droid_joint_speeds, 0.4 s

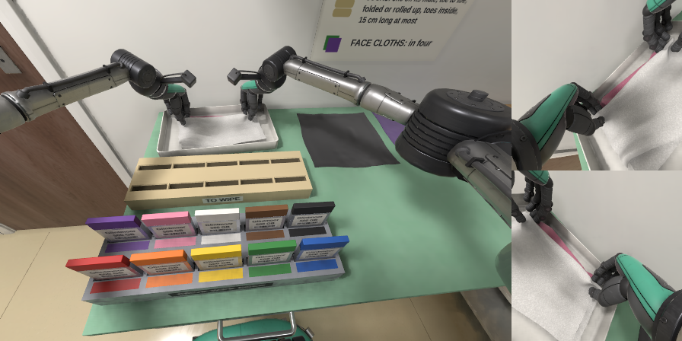R joints 93 25 -85 59 70 -51 25, 726 -102 832, -1 6 -100, 96 26 1, 11, tips 15 35 124, 21 61 125, 4 61 125, -13 60 122, -28 62 110. L joints 97 24 -92 59 73 -49 28, 727 100 832, 0 -4 -100, -97 25 -1, 10, tips 15 -35 124, 21 -60 125, 4 -61 125, -12 -60 122, -28 -61 109. Torso joints 179. Base. Head -10 38. Camera 174 -15 1218, 63 -14 -76, -17 -98 4

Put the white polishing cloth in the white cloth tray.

[0.05, -0.02, 0.04, -0.04, 0.04, -0.07, -0.04, 0.76, -0.001, -0.007, 0.000, 0.000, 0.009, 0.000, 0.000, 0.008, -0.001, 0.000, 0.010, 0.000, 0.002, 0.012, 0.000, 0.05, -0.02, 0.04, -0.03, 0.04, -0.07, -0.05, 0.76, 0.000, 0.009, -0.001, 0.000, -0.009, -0.001, 0.001, -0.008, -0.001, 0.000, -0.012, 0.000, 0.000, -0.015, 0.000, 0.000, 0.000, 0.000, 0.000, 0.00, 0.00]
